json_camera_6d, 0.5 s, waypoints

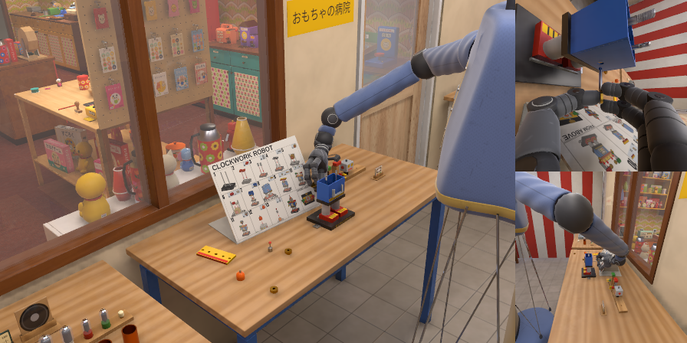R 218 56 1951, -24 73 -64, -42 -67 -61, 0, tips 0 -12 158, 15 9 160, -15 10 160. Base. Camera 1000, -5 -91 -42
{"arm": {"position": [0.218, 0.056, 1.951], "rotation": [0.874, -0.129, -0.468, -0.424, -0.673, -0.607], "gripper": 0.000, "thumb": [0.000, -0.012, 0.158], "index": [0.015, 0.009, 0.160], "middle": [-0.015, 0.010, 0.160]}, "base": [0.000, 0.000, 0.000]}

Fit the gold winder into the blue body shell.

{"arm": {"position": [0.221, 0.059, 1.948], "rotation": [0.878, -0.223, -0.424, -0.455, -0.665, -0.591], "gripper": 0.001, "thumb": [0.000, -0.008, 0.155], "index": [0.015, 0.005, 0.157], "middle": [-0.015, 0.006, 0.158]}, "base": [0.000, 0.000, -0.001]}
